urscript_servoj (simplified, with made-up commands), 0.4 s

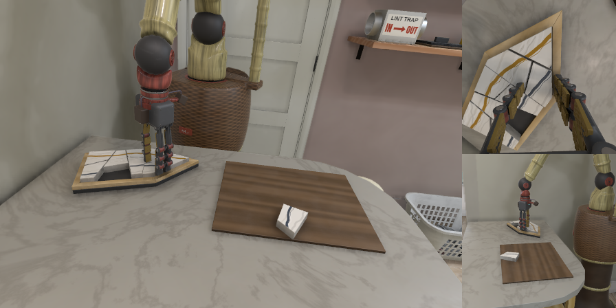R joints -14 18 37 94 -7 32 37, 536 111 54, -2 -7 -100, 30 95 -7, 57. Torso joints 296. Base. Camera 1044 516 432, -82 -30 -48, -39 92 9
servoj([-0.2471, 0.3227, 0.6515, 1.6424, -0.1181, 0.5580, 0.6523])
rq_move(146)
set_torso([0.296])
set_base([0.000, 0.000, 0.0000])

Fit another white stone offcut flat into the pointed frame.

servoj([-0.2436, 0.3210, 0.6509, 1.6444, -0.1075, 0.5573, 0.6398])
